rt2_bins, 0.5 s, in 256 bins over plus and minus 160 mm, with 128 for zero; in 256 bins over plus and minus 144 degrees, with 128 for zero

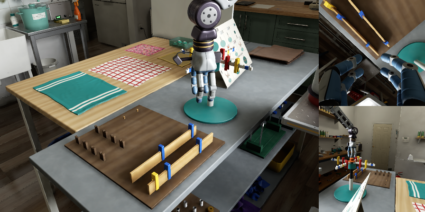R 522 406 1093, -1 -3 -100, 74 -67 1, 41, tips 18 -28 147, 18 28 147, -18 28 147, -18 -28 146. Base. Camera 80 1076 1499, 60 -63 -49, -74 -67 -4

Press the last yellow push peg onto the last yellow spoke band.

0 125 225 76 128 128 150 171 128 128 128 128 128 128 128 128 128 128 128 128 128 128 128
